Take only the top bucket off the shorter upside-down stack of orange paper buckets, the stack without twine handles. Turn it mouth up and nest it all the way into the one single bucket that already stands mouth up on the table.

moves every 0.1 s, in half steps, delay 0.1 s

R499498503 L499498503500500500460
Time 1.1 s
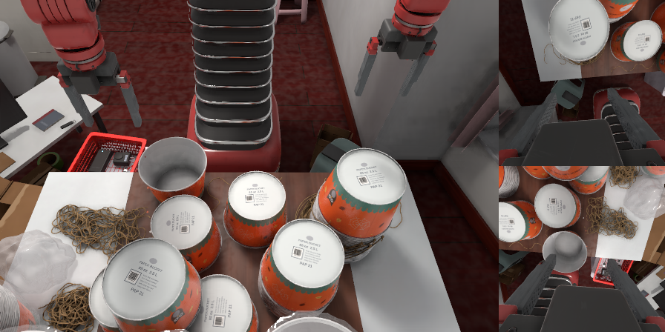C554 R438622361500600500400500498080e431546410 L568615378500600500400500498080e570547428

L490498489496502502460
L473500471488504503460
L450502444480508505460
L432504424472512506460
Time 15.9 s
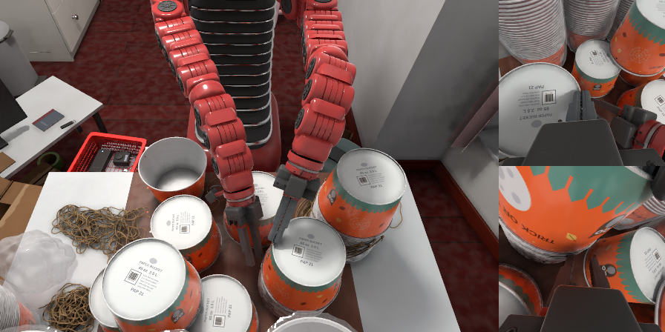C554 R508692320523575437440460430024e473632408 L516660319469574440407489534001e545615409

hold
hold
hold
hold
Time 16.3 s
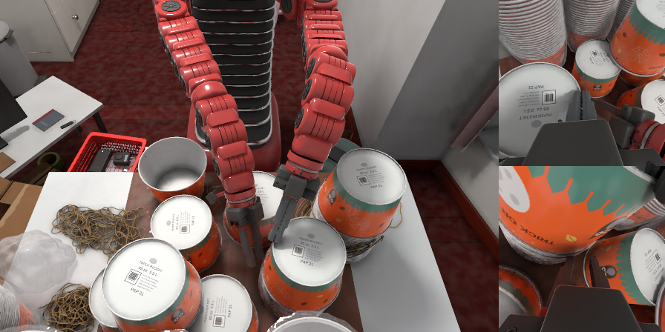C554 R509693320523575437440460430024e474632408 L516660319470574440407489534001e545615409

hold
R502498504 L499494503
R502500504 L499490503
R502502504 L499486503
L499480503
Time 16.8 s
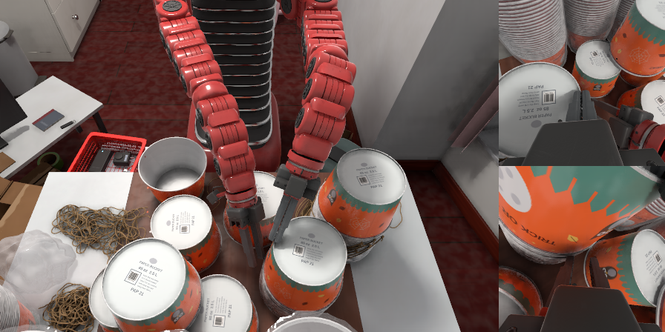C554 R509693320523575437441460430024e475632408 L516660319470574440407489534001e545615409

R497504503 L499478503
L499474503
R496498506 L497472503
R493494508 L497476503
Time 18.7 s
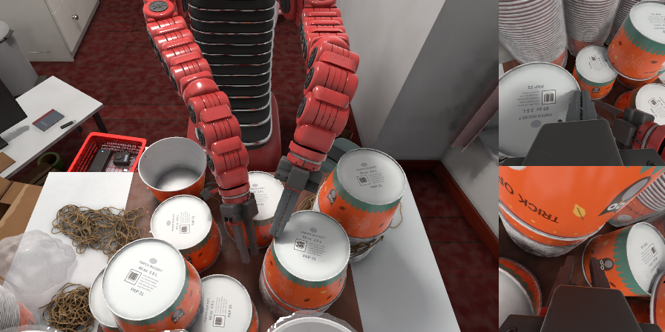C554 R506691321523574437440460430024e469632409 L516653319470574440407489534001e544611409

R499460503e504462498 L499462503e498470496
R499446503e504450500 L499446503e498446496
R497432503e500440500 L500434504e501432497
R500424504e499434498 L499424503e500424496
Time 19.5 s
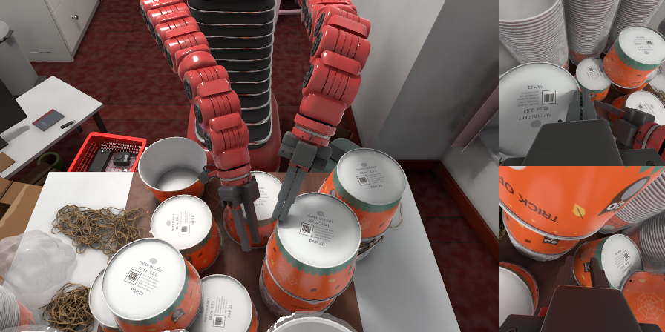C554 R506674321523574437440460431024e469615410 L516636319470574440407489534001e544596409

R499450503e504454500 L499452503e498452496
R499442503e504446498 L499442503e498440496
R500440504e504446498 L497440503e499440498
R500442504e502446499 L497442503e501438497
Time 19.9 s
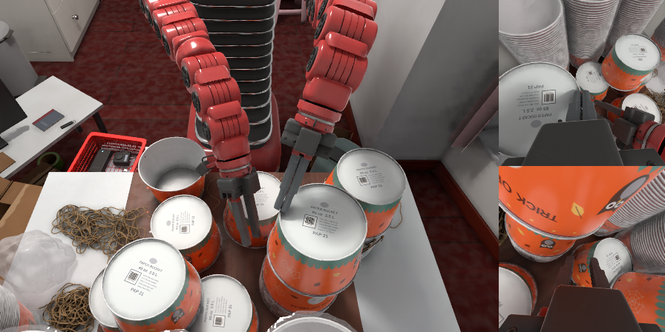C554 R506666321523574437440460430024e469606409 L516628319470574440407489534001e544588409

R497448503e504450498 L499450503e499446498
R499460503e504458498 L499460503e501454497
R499476503e504476498 L501476502e500472496
L499488503e502486499
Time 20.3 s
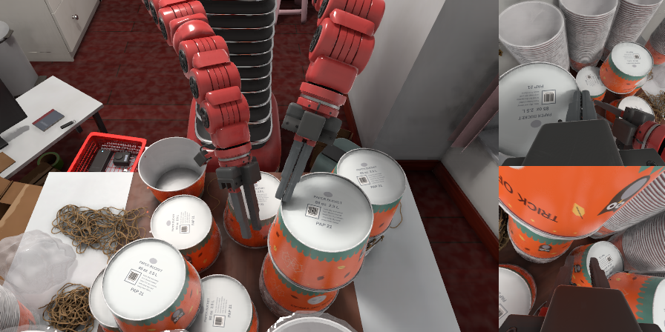C554 R505658321523574437440460430024e469597409 L516620319470574440407489534001e544579409

hold
hold
hold
R484486514504502494506
R472476524509504487500 L500496504501500502500
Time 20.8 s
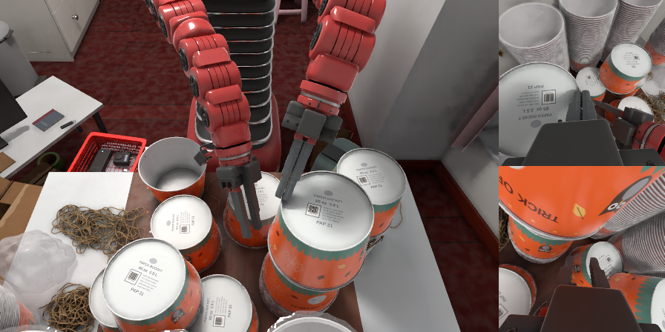C554 R506657321523574437440460430024e469596409 L516619319469574440407489534001e544578409

R455464536518504476500 L501488511502500508500
R450458545523504469500 L500478520504498518500
R450452550526504466500 L505468529505496531500
R454450552526504466500 L504462533510494540500
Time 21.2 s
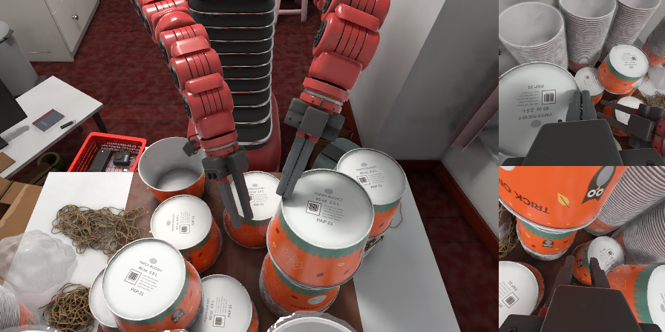C554 R500652326529576443435472430029e459597411 L517617320467573441407485534001e546579409

R457450551528504465500 L507462539510496546500
R464450550528504465500 L511458537510496546500
R470452549529504467500 L515464537510496546500
R474450549529504467500 L517468536511496548500
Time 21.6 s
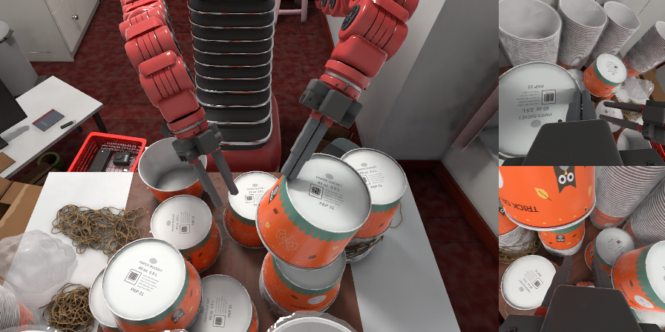C554 R492644334543577453429496430030e449602414 L518611326452567443412461529001e554583411

R480450547529504467500 L521470536511496548500
R484446547528504465500 L522472538511496548500
R489448547529504467500 L524476537511496548500
R492446545528504465500 L526482537511496548500
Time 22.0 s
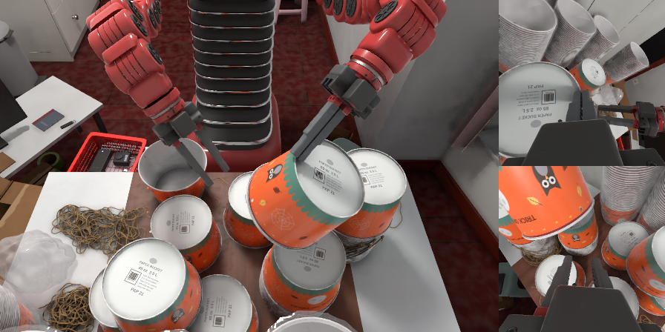C554 R488636342556574463428521434030e440601414 L521606332437555446425437523001e564589415

R499446545529504467500 L528486536511496548500
R503446545528504465500 L530488537511496548500
R507444543528504465500 L532488536510494546500
R513444542528504465500 L532492536510496546500
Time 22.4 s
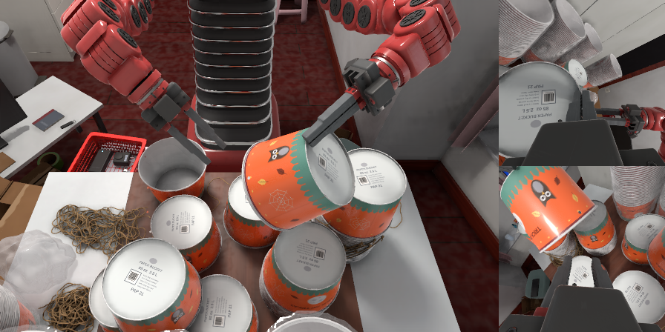C554 R488627349569567471433545441030e432600414 L526604337425540447445418516001e573597419

R518444543528504465500 L532498536510496546500
R524444542528504465500 L534502535511496548500
R527444540526504466500 L537506536511496548500
R532444540527504468500 L535508537511496548500
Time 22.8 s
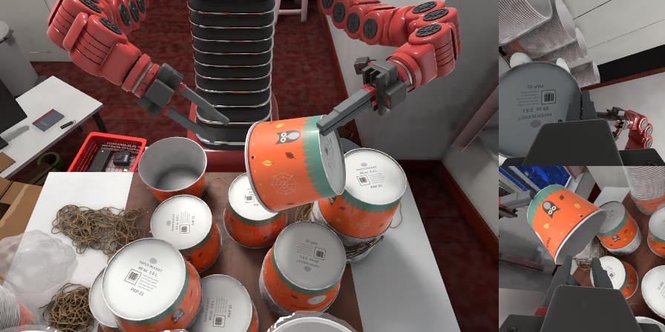C554 R490618356581555479442566452030e427600415 L532604343419522446469405508001e579607425

R537444538527504468500 L535510537510496546500
R542444538528506465500 L533514538510496546500
R547444535526506466500 L535518537512496545500
R548446533526506466500 L534520535512496545500
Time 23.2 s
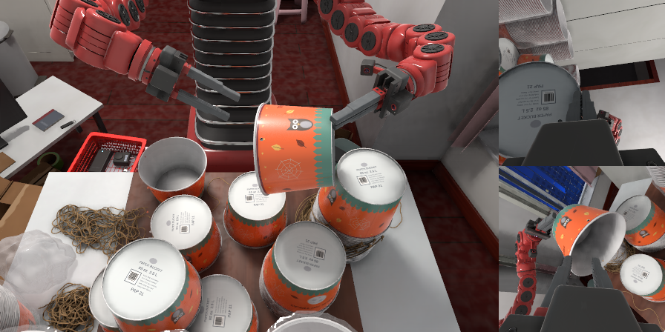C554 R497609362589542484455582465030e427601417 L538606349417503445496400501001e582620432

R544450528521504470500 L528518531510496540500
R537460523516502477500 L520514524505496531500
R520476515509502487500 L511508515504498518500
R509488509
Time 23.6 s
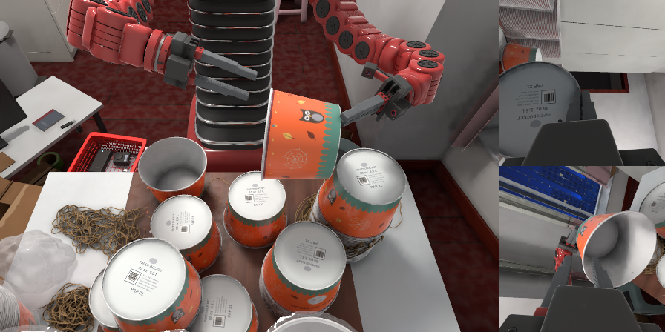C554 R505601366595527485470593478030e431605420 L544610354420487442519402495001e582631439

hold
L499496503
hold
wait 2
R501498502
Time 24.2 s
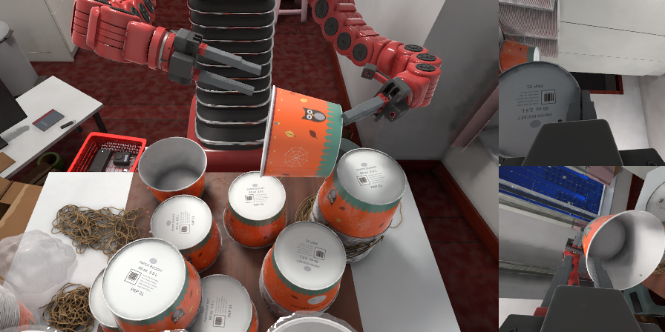C554 R506600367596525485472594480030e432606420 L545610355420485442523403493001e582632440

R501500502 L496498502
hold
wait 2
R509510509488498492497
R521524517477498489500
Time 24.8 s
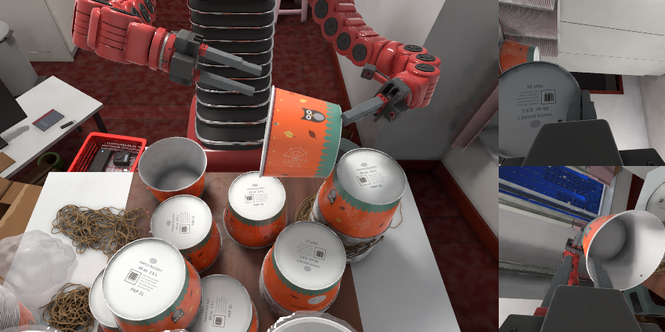C554 R506600367596525485472594480030e432606420 L544610355420485442523403494001e581632440

R534532517474498488500
R542528514480498490497
R542516505
R536510501494498496497
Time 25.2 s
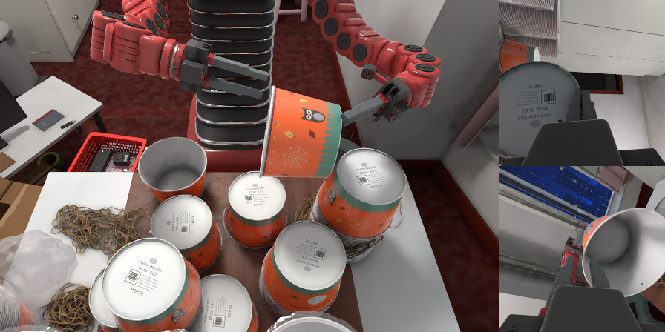C554 R511604369597518484478592468024e439616424 L544610355420485442523403494001e581632440

R522502501
R510500502498500501497
hold
R499498503500502500497
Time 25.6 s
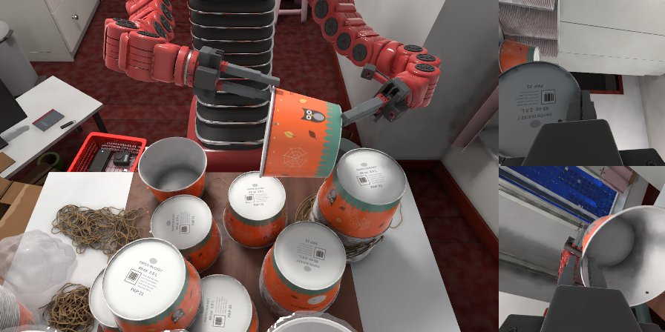C554 R515606369597516484480592466018e442617424 L544610355420485442523403493001e581632440

hold
R499498503500500500497
hold
R498496501500500500497
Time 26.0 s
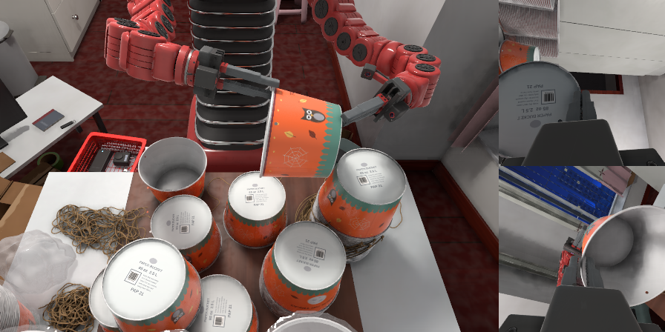C554 R516606369597516483479592466012e443618424 L544610355420485442523403494001e581632440

hold
R499498503500500500497
R499498503
hold
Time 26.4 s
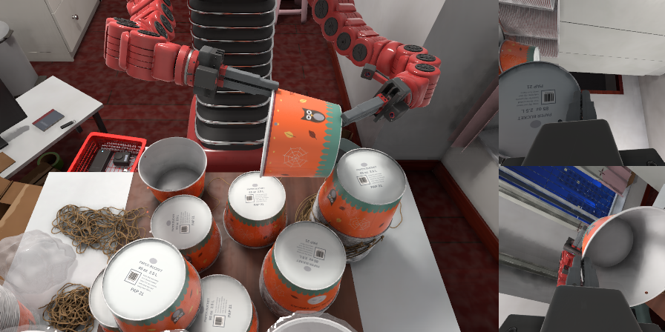C554 R515606369597516483479592466003e443617424 L544610355420485442523403493001e581632440

hold
L499496503498500501515
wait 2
L498496501500500500500
L501496502
